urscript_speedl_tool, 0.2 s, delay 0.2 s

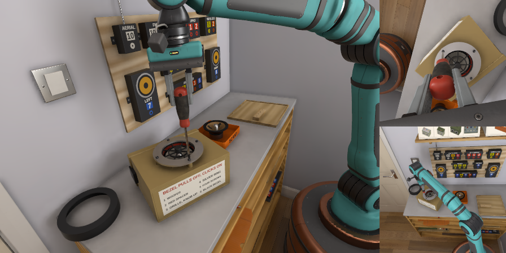R -35 159 448, 0 100 0, -100 0 3, 30. Camera 1301, -5 46 89, 99 10 0

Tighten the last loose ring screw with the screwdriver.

speedl(in_tool([0.002, -0.005, 0.003, 0.00, -0.01, -1.96]), a=5)
rq_move(206)
